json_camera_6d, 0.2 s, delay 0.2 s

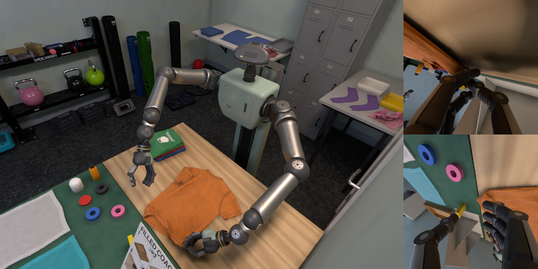R -284 222 1055, -12 99 6, 73 5 69, 46, tips 0 -33 145, 23 31 147, 0 31 147, -23 30 147. L -58 469 956, -86 37 35, 13 83 -55, 0, tips 0 0 142, 23 8 143, 0 -15 151, -23 8 143. Base. Camera 1824, 3 -75 -66
{"right": {"position": [-0.284, 0.222, 1.055], "rotation": [-0.678, -0.124, 0.725, 0.726, 0.046, 0.687], "gripper": 0.046, "thumb": [0.000, -0.033, 0.145], "index": [0.023, 0.031, 0.147], "middle": [0.000, 0.031, 0.147], "ring": [-0.023, 0.030, 0.147]}, "left": {"position": [-0.058, 0.469, 0.956], "rotation": [0.493, 0.428, 0.757, 0.126, 0.826, -0.549], "gripper": 0.000, "thumb": [0.000, 0.000, 0.142], "index": [0.023, 0.008, 0.143], "middle": [0.000, -0.015, 0.151], "ring": [-0.023, 0.008, 0.143]}, "base": [0.000, 0.000, 0.000]}

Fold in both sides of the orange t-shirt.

{"right": {"position": [-0.275, 0.212, 1.058], "rotation": [-0.779, -0.202, 0.594, 0.600, 0.036, 0.799], "gripper": 0.046, "thumb": [0.000, -0.033, 0.145], "index": [0.023, 0.031, 0.147], "middle": [0.000, 0.031, 0.147], "ring": [-0.023, 0.031, 0.147]}, "left": {"position": [-0.058, 0.469, 0.956], "rotation": [0.493, 0.428, 0.757, 0.127, 0.826, -0.549], "gripper": 0.000, "thumb": [0.000, -0.007, 0.137], "index": [0.023, 0.008, 0.143], "middle": [0.000, 0.005, 0.143], "ring": [-0.023, 0.008, 0.143]}, "base": [0.000, 0.000, 0.000]}
